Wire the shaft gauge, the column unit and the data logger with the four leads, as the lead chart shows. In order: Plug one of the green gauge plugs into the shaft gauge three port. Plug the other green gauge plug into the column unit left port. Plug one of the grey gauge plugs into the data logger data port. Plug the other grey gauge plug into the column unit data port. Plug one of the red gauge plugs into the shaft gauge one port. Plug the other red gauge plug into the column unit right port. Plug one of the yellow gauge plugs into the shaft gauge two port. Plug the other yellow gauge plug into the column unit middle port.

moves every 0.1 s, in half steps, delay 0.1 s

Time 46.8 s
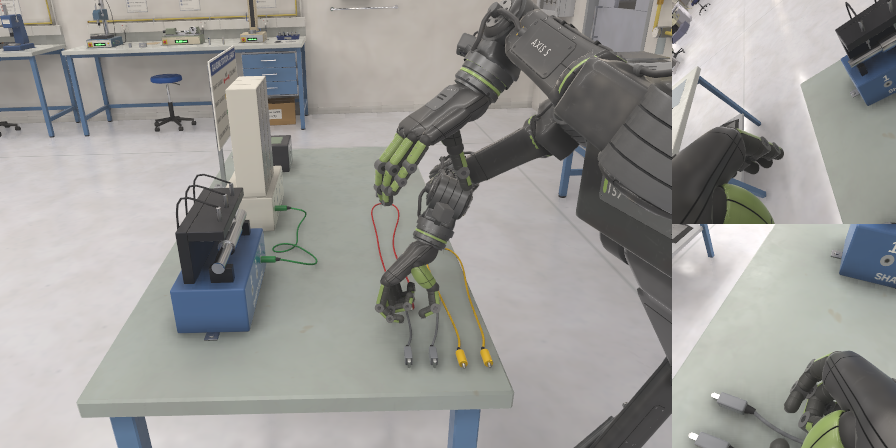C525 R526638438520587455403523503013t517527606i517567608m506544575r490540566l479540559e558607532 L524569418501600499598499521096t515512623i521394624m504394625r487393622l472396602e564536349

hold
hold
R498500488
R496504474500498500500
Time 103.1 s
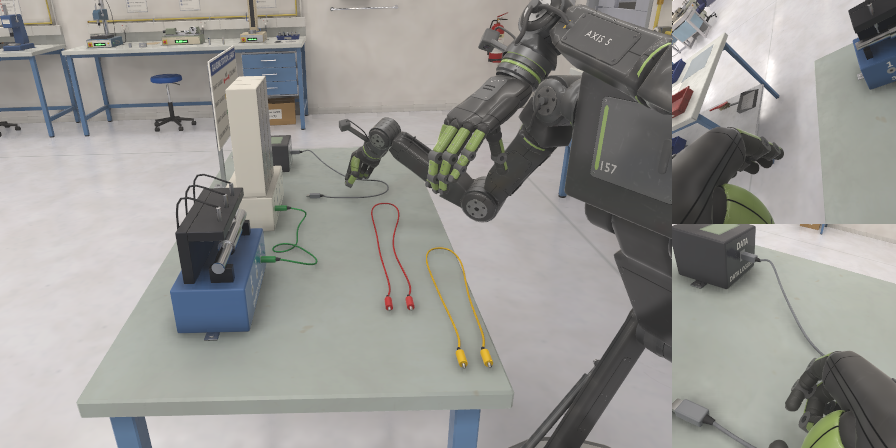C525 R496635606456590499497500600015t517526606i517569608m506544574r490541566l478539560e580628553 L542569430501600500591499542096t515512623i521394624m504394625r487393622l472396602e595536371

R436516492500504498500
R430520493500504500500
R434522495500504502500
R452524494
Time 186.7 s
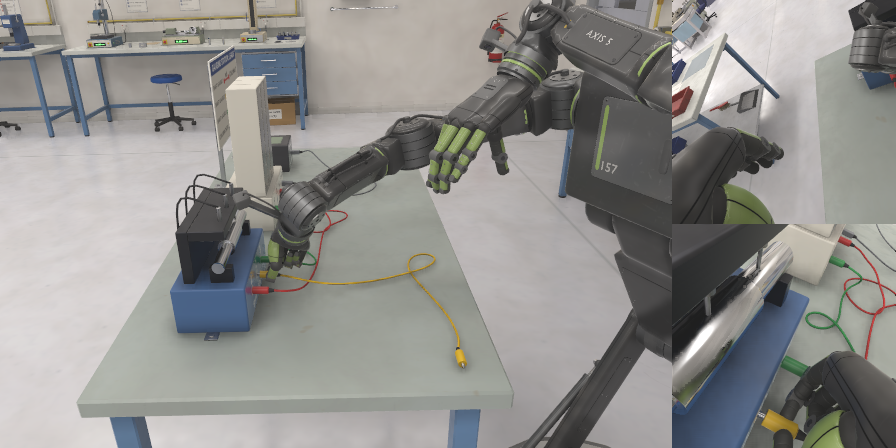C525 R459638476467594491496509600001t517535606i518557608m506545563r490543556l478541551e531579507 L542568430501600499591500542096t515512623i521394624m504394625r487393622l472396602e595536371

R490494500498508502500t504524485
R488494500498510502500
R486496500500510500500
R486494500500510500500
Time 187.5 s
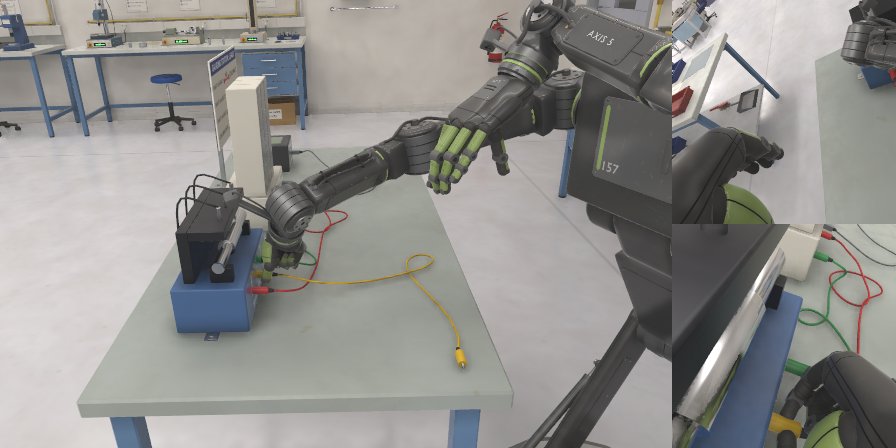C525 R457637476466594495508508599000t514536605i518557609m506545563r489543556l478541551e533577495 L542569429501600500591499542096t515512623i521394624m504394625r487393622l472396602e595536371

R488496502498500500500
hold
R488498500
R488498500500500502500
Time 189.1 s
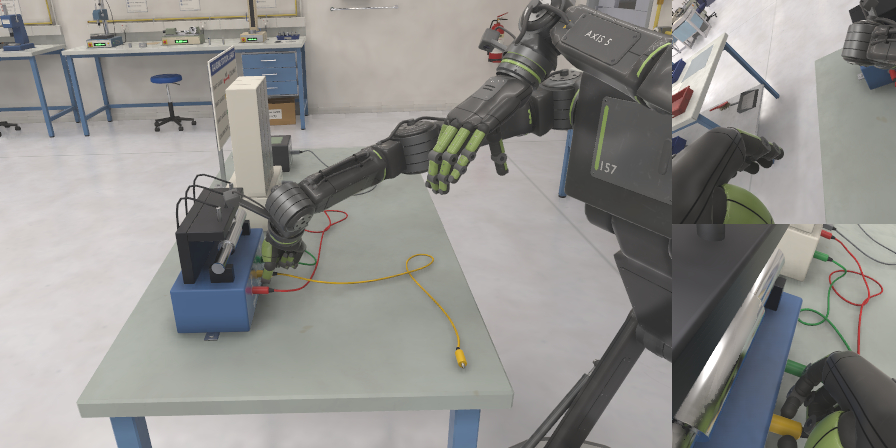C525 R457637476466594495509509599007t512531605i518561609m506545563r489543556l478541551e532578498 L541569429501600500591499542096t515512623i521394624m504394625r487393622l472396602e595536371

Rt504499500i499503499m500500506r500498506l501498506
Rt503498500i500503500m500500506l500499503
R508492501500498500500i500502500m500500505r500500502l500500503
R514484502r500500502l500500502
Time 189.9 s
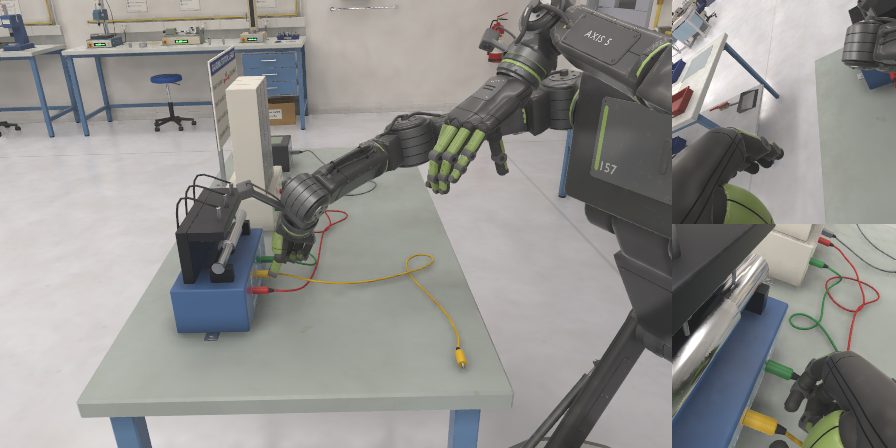C525 R463633476465594492501509600015t517526606i517568608m506544574r490540565l479539559e530577508 L542569430501600500591499542096t515512623i521394624m504394625r487393622l472396602e595535371

R565492475501468504500
R570500470501464504500
R572506468501462504500e502504536
R569504466499462504500
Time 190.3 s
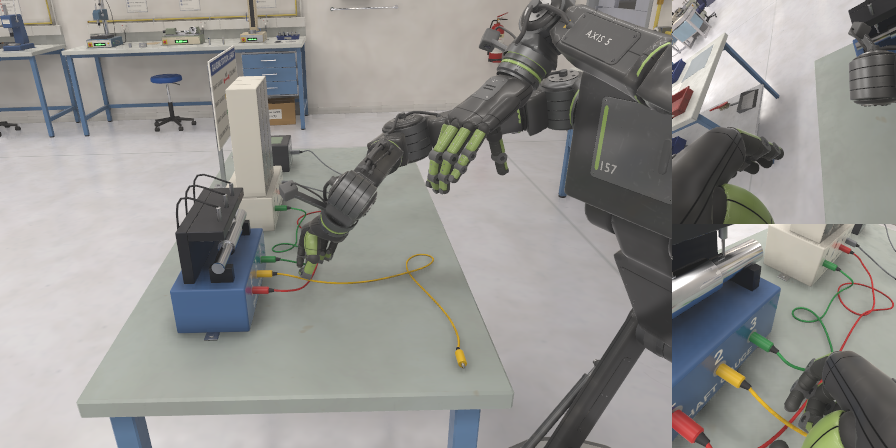C525 R477632470466593484477508597015t517526606i517568608m506544574r490540566l479539559e530580520 L542569430501600500591499542096t515512623i521394624m504394625r487393622l472396602e595536371

R569502466498462502500
R570504468500462502500
R567506467501462504500
R567506467501462504500
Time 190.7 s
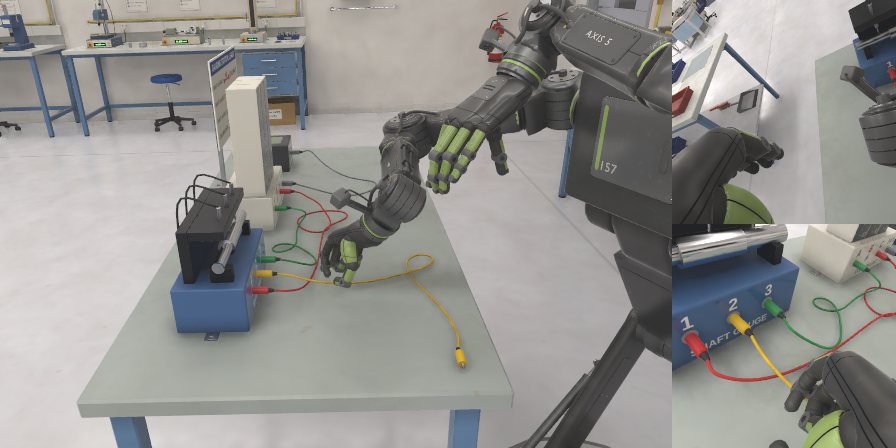C525 R492634463470592474450508586015t517526606i517568608m506544574r490540566l479539559e531580526 L542569430501600500591499542096t515512623i521394624m504394625r487393622l472396602e595536371

R569504466501462504500e501502506
R569504466501462504500e501502504
R567504467499462504500e500500500
R567506467501462504500
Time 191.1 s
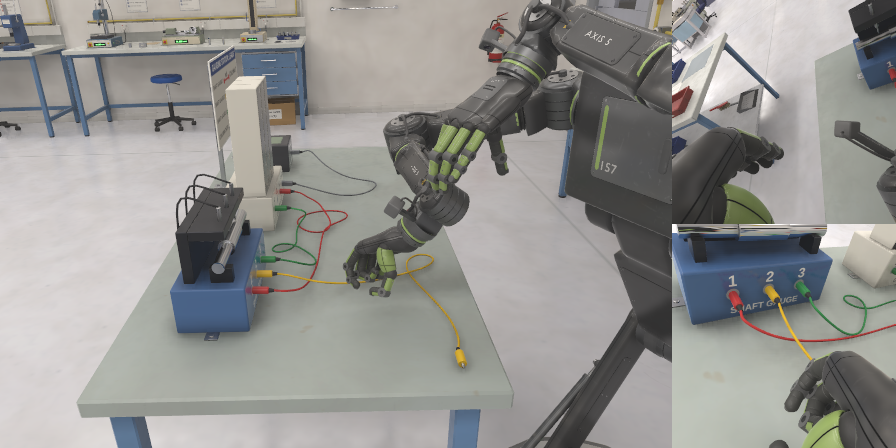C525 R507635455476591466427506568015t517526606i517568608m506544574r490540566l479539559e531582528 L542569430501600500591499542096t515512623i521394624m504394625r487393622l472396602e595536371

R567504467501462504500
R569504466501462504500
R569504466499462504500
R569506466499462504500
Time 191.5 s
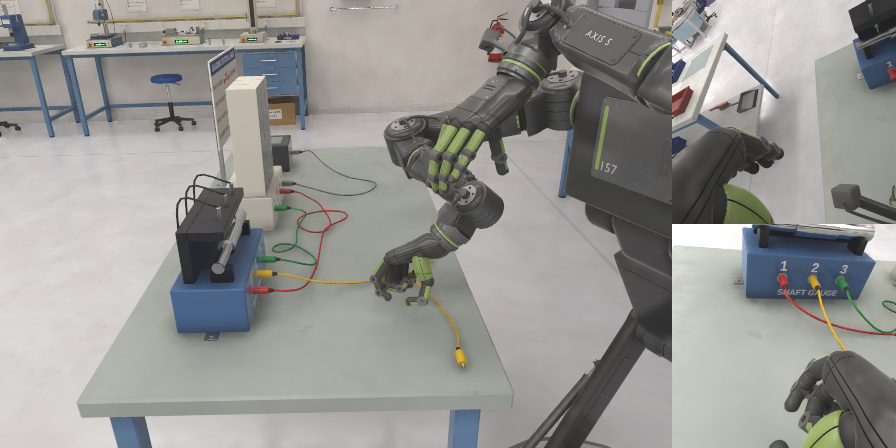C525 R522636447484590460411503545015t517526606i517568608m506544574r490540566l479539559e531583527 L542569430501600500591499542096t515512623i521394624m504394625r487393622l472396602e595536371

R567506467501462504500e499502484
R567506467501462504500e499500480
R562504468500466502500e499502480
R554504473500472502500e499506484
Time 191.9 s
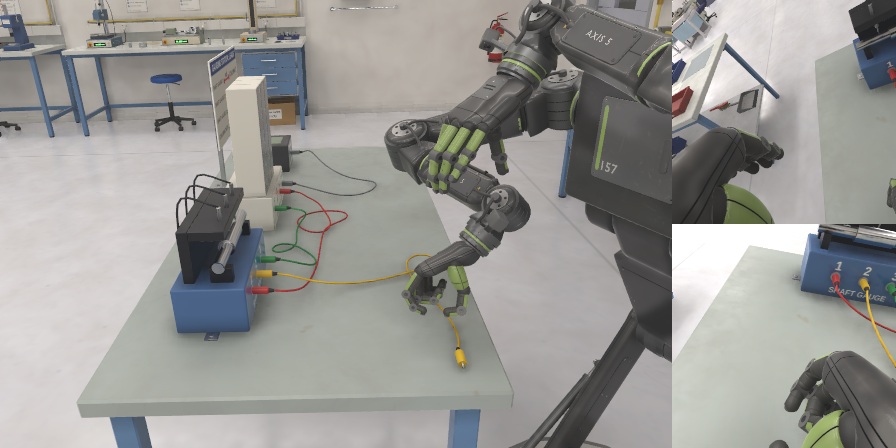C525 R537638440493590457402501517015t517526606i517568608m506544574r490540566l479539559e531584523 L542569430501600500591499542096t515512623i521394624m504394625r487393622l472396602e595536371

R540500481500478502500e500502488
R525500490500486502500e501502494
R511498494e500502498
Re500500498
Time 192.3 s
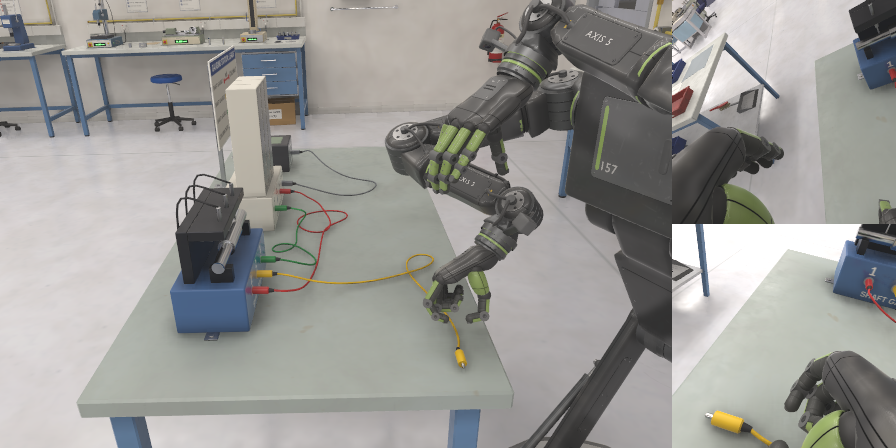C525 R544638436498590456400499503015t517526606i517568608m506544574r490540566l479539559e531585520 L542568430501600500591499542096t515512623i521394624m504394625r487393622l472396602e595536371

hold
hold
R500502490500498500500
R500508478500496500500
R500514462500494498500
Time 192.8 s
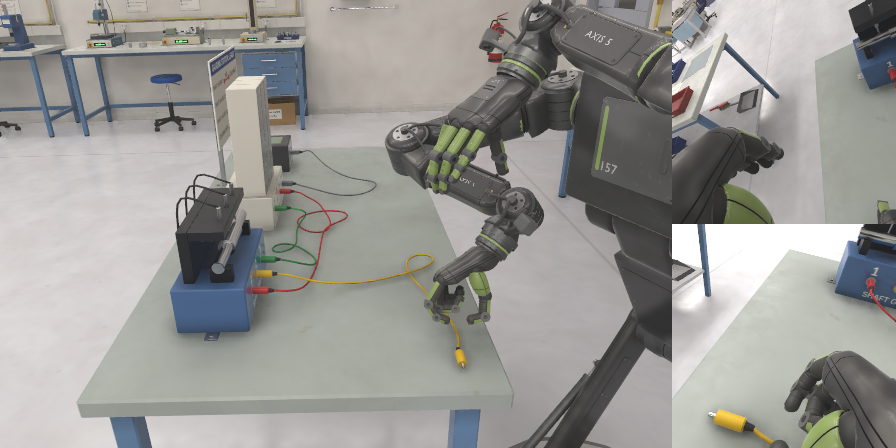C525 R544639435498590456400499503015t517526606i517568608m506544574r490540566l479539559e532585519 L542569430501600500591499542096t515512623i521394624m504394625r487393622l472396602e595536371

R498520452500494498500
R499524458500494500500e505508467
R501526471e504508475
R502522486
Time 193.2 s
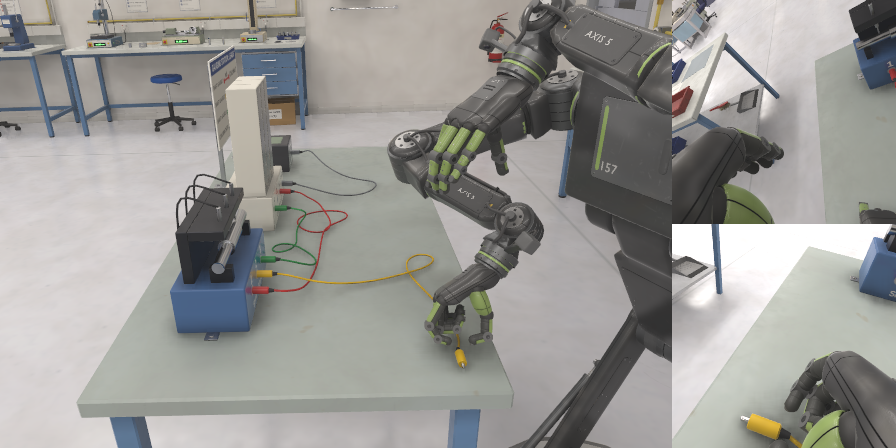C525 R544643426501590456400501498015t517526606i517568608m506544574r490540566l479539559e532587513 L542569429501600500591499542096t515512623i521394624m504394625r487393622l472396602e595536371

R501516494
R502508500
R502504500
hold
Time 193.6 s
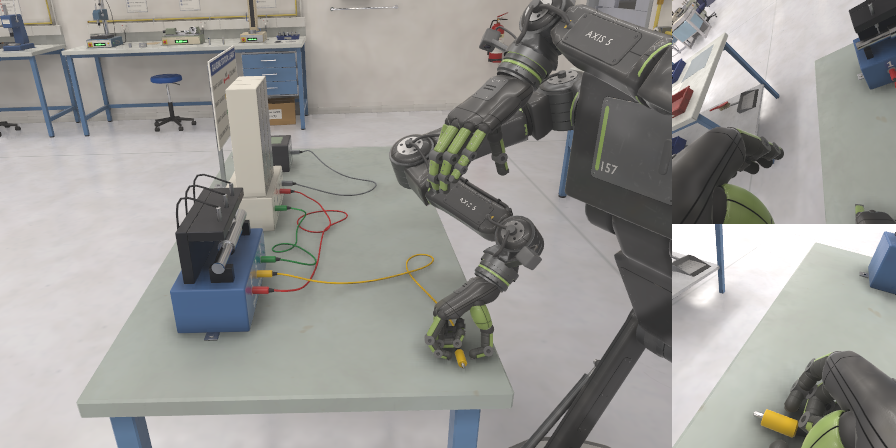C525 R544647424501590456400500498015t517526606i517568608m506544574r490540566l479539559e533589511 L542569429501600500591499542096t515512623i521394624m504394625r487393622l472396602e595536371

hold
Rt500505500i500495500
R500502500
Ri500495500
R498500502i501495500
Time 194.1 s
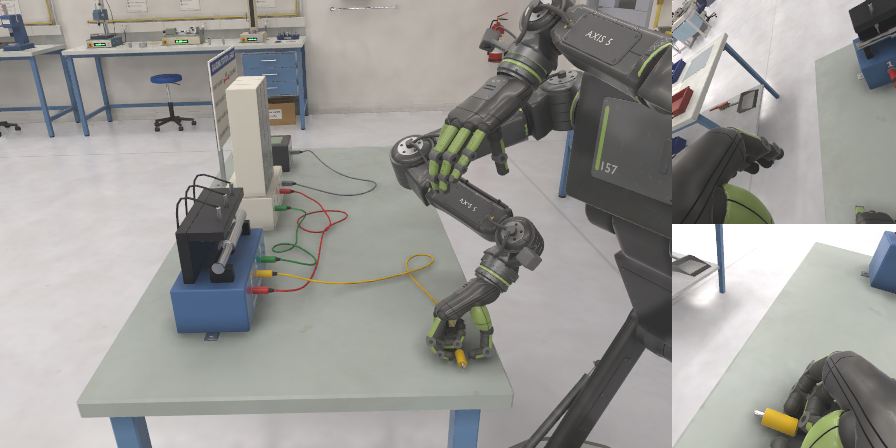C525 R543647424501590456400500498009t518529606i518564608m506544574r490540566l479539559e533589511 L542569430501600500591499542096t515512623i521394624m504394625r487393622l472396602e595536371

Ri501495500
R498498500t500502501i501495500
R498498500t500503501i500495500
Rt500499500i500499499
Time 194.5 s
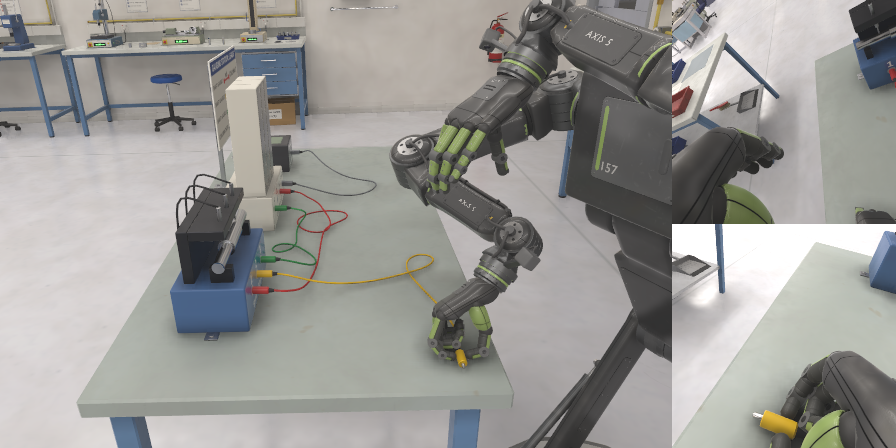C525 R543647424501590456400500498005t518531606i519558608m506544574r490540566l479539559e533589511 L542569429501600500591499542096t515512623i521394624m504394625r487393622l472396602e595536371

Rt500503498i500497498m500500499r500500499l500500499
Rt500506496i501495496m500500497r500500497l500500497
Rt500508496i501494496
Rt500503499i501496498m500500497r500500497l501501497
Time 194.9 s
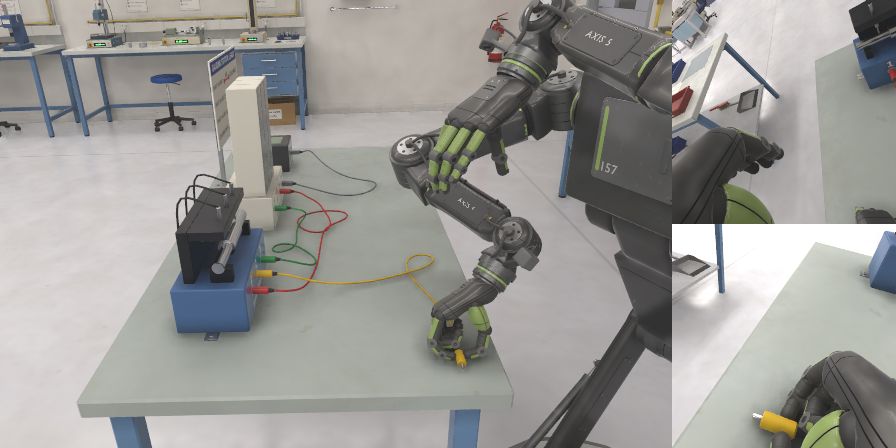C525 R543648424501590456400500498002t518533606i518557608m507544573r490540565l479539558e533589511 L542569429501600500591499542096t515512623i521394624m504394625r487393622l472396602e595536371

Rt500501500i500497499m500500497r500500497
Rm500500497l501501498
R502492502t500503498i501495497m500500497r500500497l500500498
R502482502m500500497l500500498
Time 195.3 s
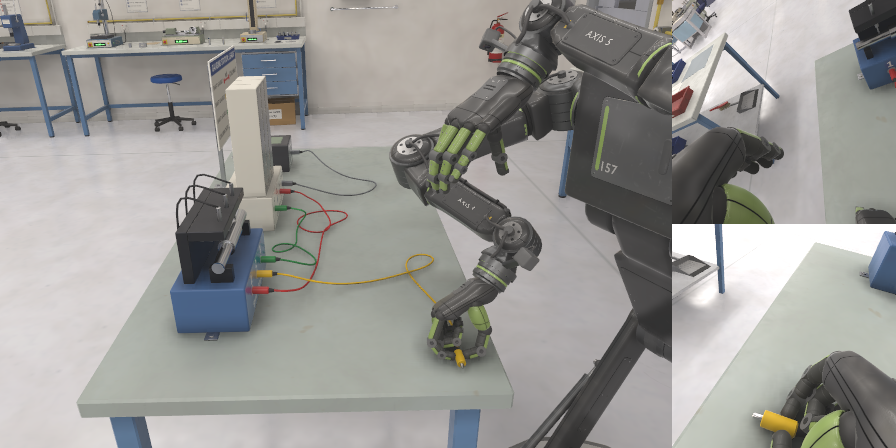C525 R543647424501590456400500498002t518534606i518558608m507544569r490540561l479540555e533589511 L542569430501600500591499542096t515512623i521394624m504394625r487393622l472396602e595536371

R500470502500502500500t500505498i501493497m500500497r500501497l500500498
R497462509500506500500m500500497l500501498
R492460526500510500500m500500497
R483464543498514500500e491480534
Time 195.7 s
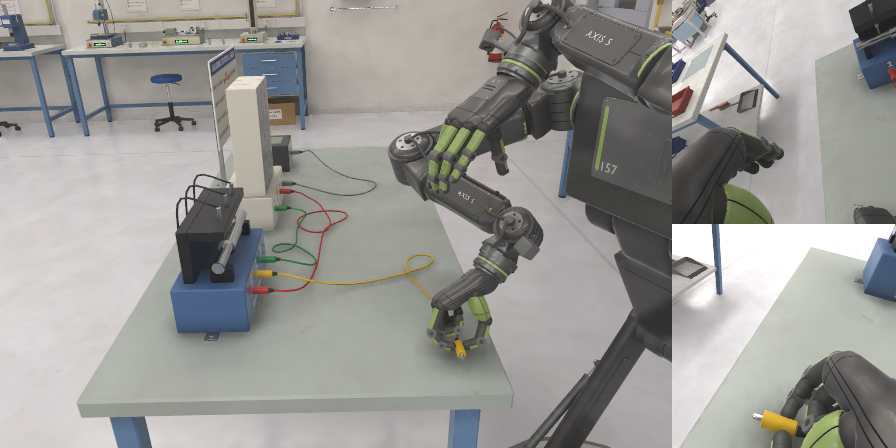C525 R542642425500590456400500500002t518534606i518557608m507544565r490541558l479540552e532587512 L542569429501600500591499542096t515512623i521394624m504394625r487393622l472396602e595536371

R472476565498520498500m500501499r500501499l500501499e494482552
R465488583498524498500e499488569
R460494592498526498500e503490581
R457496596500528498500r499501499e508490584
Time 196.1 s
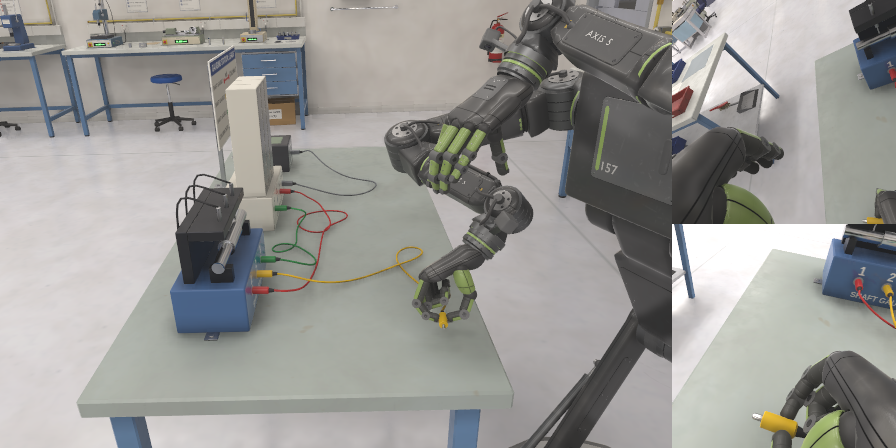C525 R536637438494589455401501514002t517534606i518557608m507545563r490542557l478542551e531584523 L542568429501600500591499542096t515512623i521394624m504394625r487393622l472396602e595536371

R457496598500528500500e513488589
R457496596500528500500e518486586
R457498596500528498500e524484583
R457496596500528498500e528480583
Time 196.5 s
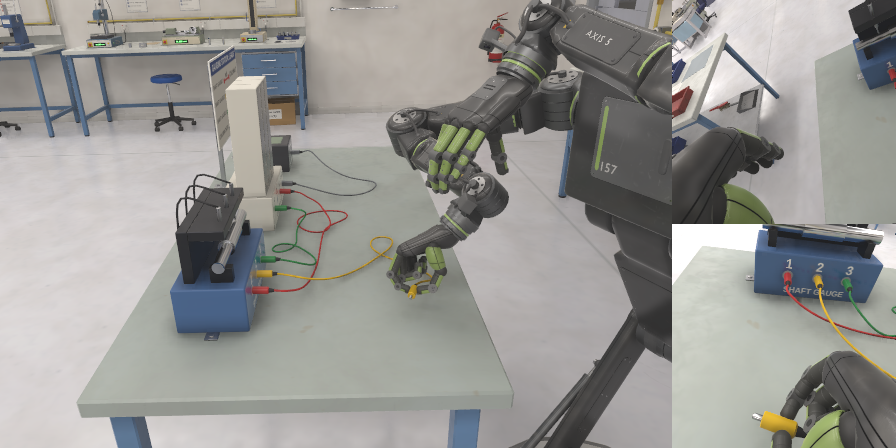C525 R526636459486589457406502535002t517534606i518557608m507545563r490542556l478542551e534581542 L542568430501600500591499542096t515512623i521394624m504394625r487393622l472396602e595536371

R457496596500528500500e531478576
R457496594498528500500
R457496594500528498500
R459494596500528498500
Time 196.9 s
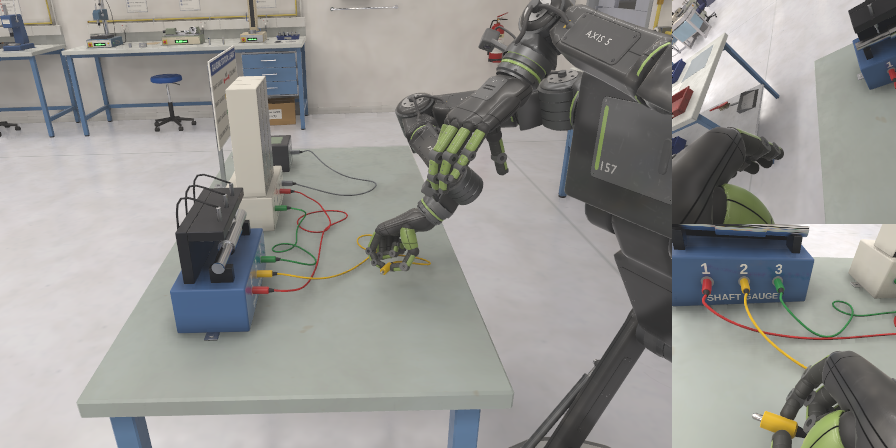C525 R516636480478589460416504554002t517534606i518557608m507545563r489542556l478542551e542577559 L542569430501600500591499542096t515512623i521394624m504394625r487393622l472396602e595536371

R459494596500528500500
R459496594498528500500
R457496594498528498500
R457496594500528498500e535472539
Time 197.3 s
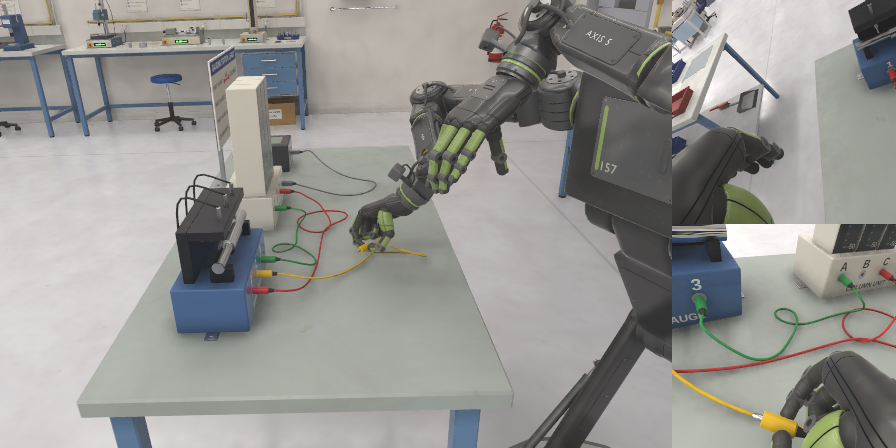C525 R506636502471589464429505570002t517534606i518557608m507545563r489542556l478542551e551572573 L542569430501600500591499542096t515512623i521394624m504394625r487393622l472396602e595536371

R457496594500528500500
R457494594500528500500
R459494594500528498500
R459494594498528498500
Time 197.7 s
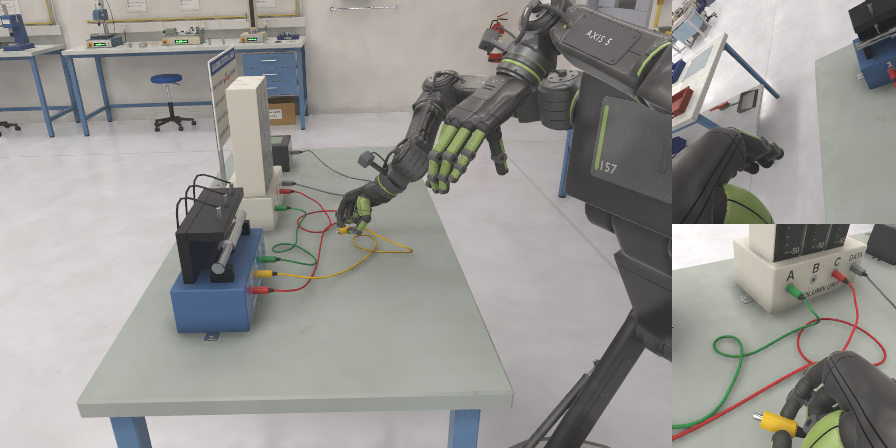C525 R496635523465589471445506583002t518534606i518557608m507545563r489542556l478542551e559568580 L542569430501600500591499542096t515512623i521394624m504394625r487393622l472396602e595536371

R457494594498528500500
R457496594500528500500
R459496594500528498500
R459494594500526498500
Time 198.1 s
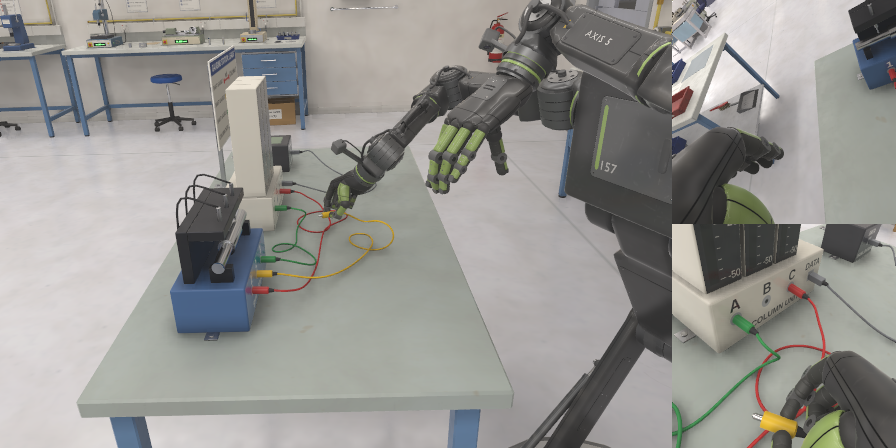C525 R486635544460589478464507593002t517534606i518557608m507545563r489542556l478542551e564566584 L542569430501600499591499542096t515512623i521394624m504394625r487393622l472396602e595536371

R456494592500526500500
R456496588498528500500
R455500572498524498500t500506497i501493497r500501500
R454502554500520498500t501507496i502491496
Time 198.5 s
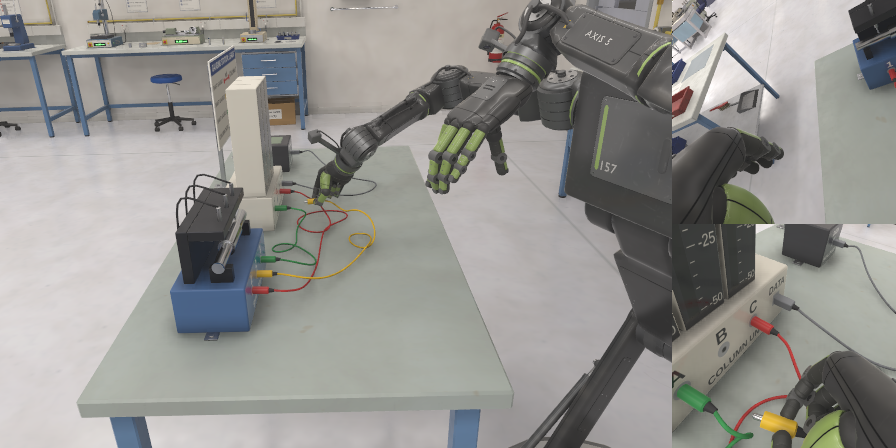C525 R476635565457589485484509598002t517534606i518557608m507545563r489542556l478542551e563566583 L542569430501600499591499542096t515512623i521394624m504394625r487393622l472396602e595536371

R457508533500516500500t501509495i502490495
R460510515500510502500t501510495i502489494e463510470
R472506503500506502500t501511494i502488493e469504475
R484500499t501507496i502492496m500500499
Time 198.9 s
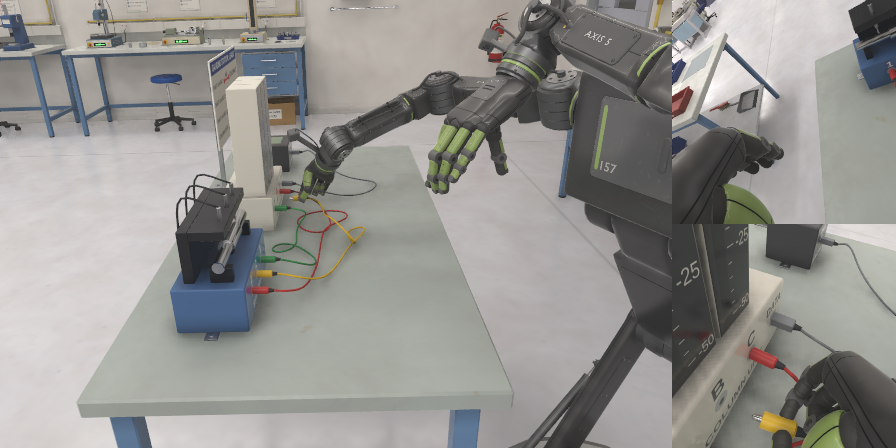C525 R466637574457590490495509599002t518534606i518557608m507545563r490543556l478542551e557568578 L541569430501600499591499542096t515512623i521394624m504394625r487393622l472396602e595536371

R496500499500502500500t500505497i501494497
hold
hold
hold
